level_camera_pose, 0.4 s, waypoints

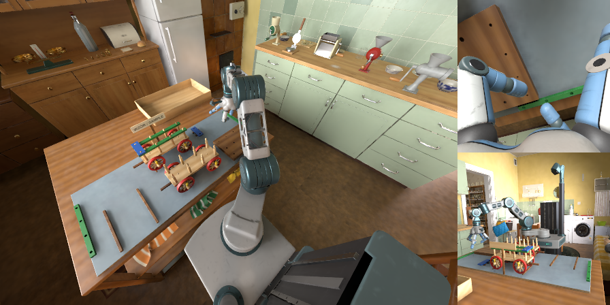R 3 604 733, 0 100 0, 39 0 92, 34, tips 0 -25 127, 124 0 138, 0 28 128, -124 0 138. Base. Camera 1491, 0 79 62, 100 0 0
R501651433500600500539500592034t500500500i500500500m500500500r500500500 B500500500

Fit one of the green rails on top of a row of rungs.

R508659448500600500549500587025t500503498i498500501m500495496r501500501
